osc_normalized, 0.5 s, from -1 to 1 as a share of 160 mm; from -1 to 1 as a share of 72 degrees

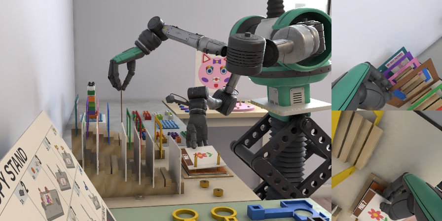R 359 108 43, 15 92 -36, 3 -36 -93, 2, tips 15 36 124, 22 54 126, 3 53 124, -13 52 122, -28 51 109. L 597 71 247, 9 -3 -99, -99 11 -10, 0, tips 16 -39 124, 22 -52 126, 4 -52 125, -12 -51 122, -28 -49 110. Base. Camera 664 1334 391, -17 -97 -17, -99 17 1

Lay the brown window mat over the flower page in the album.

[0.008, -0.147, 0.017, -0.019, 0.000, -0.003, 0.78, -0.001, -0.022, 0.001, 0.000, 0.036, 0.000, 0.000, 0.037, 0.004, 0.000, 0.038, 0.000, 0.000, 0.040, 0.000, -0.227, 0.222, 0.401, 0.002, 0.129, -0.001, 1.00, 0.000, 0.000, 0.000, 0.000, 0.000, 0.000, 0.000, 0.000, 0.000, 0.000, 0.000, 0.000, 0.000, 0.000, 0.000, 0.000, 0.000, 0.000]
